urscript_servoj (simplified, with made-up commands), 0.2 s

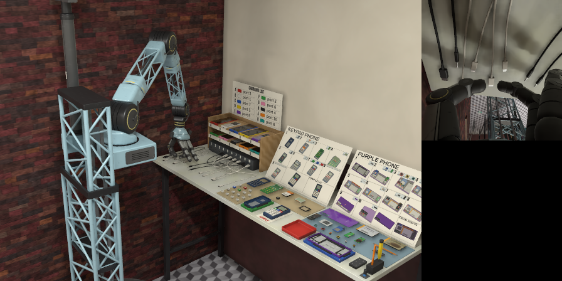R joints -33 53 2 103 -3 35 114, 562 335 33, -14 -11 -98, 22 -97 8, 21, tips 0 -23 158, 30 119 162, 0 21 160, -30 125 157. Torso joints 654. Camera -784 -1841 1063, 55 76 -34, 81 -58 1
servoj([-0.5719, 0.9294, 0.0268, 1.7923, -0.0567, 0.6033, 1.9971])
rq_move(220)
set_thumb([0.000, -0.023, 0.158])
set_index([0.030, 0.119, 0.162])
set_middle([0.000, 0.021, 0.160])
set_ring([-0.030, 0.125, 0.157])
set_torso([0.654])

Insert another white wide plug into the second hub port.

servoj([-0.5717, 0.9446, 0.0237, 1.7945, -0.0524, 0.5865, 2.0002])
rq_move(219)
set_index([0.030, 0.124, 0.157])
